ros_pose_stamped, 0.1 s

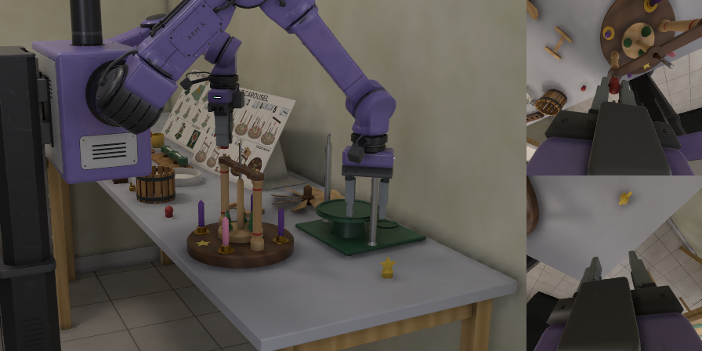R 499 -360 172, 0 0 -100, 79 -62 0, 52. L 365 46 245, 0 0 -100, -62 -78 0, 22. Base. Camera -245 -1464 591, 41 87 -26, 90 -43 0
right_pose: {position: {x: 0.4990, y: -0.3600, z: 0.1716}, orientation: {x: 0.900, y: 0.437, z: 0.001, w: 0.000}}
right_gripper: {position: 0.0516}
left_pose: {position: {x: 0.3655, y: 0.0463, z: 0.2452}, orientation: {x: -0.944, y: 0.331, z: -0.001, w: 0.002}}
left_gripper: {position: 0.0219}
base: {forward: 0.0000, left: 0.0000, turn_left: 0.000}

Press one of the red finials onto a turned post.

right_pose: {position: {x: 0.4991, y: -0.3601, z: 0.1716}, orientation: {x: 0.900, y: 0.437, z: 0.001, w: 0.000}}
left_pose: {position: {x: 0.3647, y: 0.0468, z: 0.2420}, orientation: {x: -0.944, y: 0.331, z: -0.001, w: 0.002}}
left_gripper: {position: 0.0001}
